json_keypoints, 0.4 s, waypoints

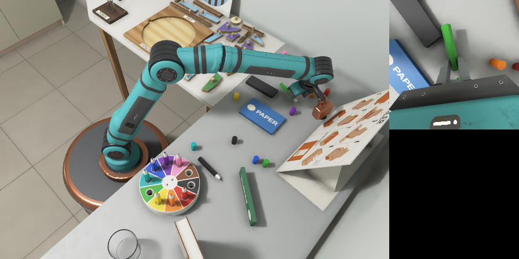R 768 398 41, -23 19 -95, 62 78 1, 19. Base. Camera 704 -513 1027, -22 50 -84, 92 39 -1
{"arm": {"points": [795.4, 374.3, 155.2, 756.1, 382.4, 40.4, 780.3, 413.0, 40.9]}, "base": [0.0, 0.0, 0.000]}

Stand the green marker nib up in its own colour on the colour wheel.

{"arm": {"points": [703.4, 252.6, 242.9, 707.6, 261.4, 122.1, 720.6, 291.1, 129.3]}}
